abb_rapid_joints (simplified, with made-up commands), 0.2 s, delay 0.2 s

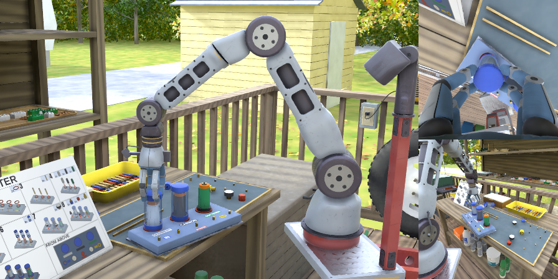R joints 17 24 106 0 50 91, 812 -151 150, 0 0 -100, -30 -95 0, 37, tips 19 -26 146, 18 27 146, -18 26 146, -18 -26 146. Torso joints 319. Base. Camera 914 1265 670, -18 -95 -24, -98 18 1
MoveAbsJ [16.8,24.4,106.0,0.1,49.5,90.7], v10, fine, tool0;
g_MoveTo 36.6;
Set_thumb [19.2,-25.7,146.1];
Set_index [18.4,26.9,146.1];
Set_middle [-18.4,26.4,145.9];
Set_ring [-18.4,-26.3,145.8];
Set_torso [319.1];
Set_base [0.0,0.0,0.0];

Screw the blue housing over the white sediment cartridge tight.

MoveAbsJ [16.8,24.4,105.9,0.1,49.6,111.7], v10, fine, tool0;
g_MoveTo 22.0;
Set_thumb [18.2,-0.7,136.1];
Set_index [18.4,-8.2,131.1];
Set_middle [-18.4,-6.6,131.9];
Set_ring [-18.4,6.7,131.8];
Set_base [0.1,0.1,0.0];
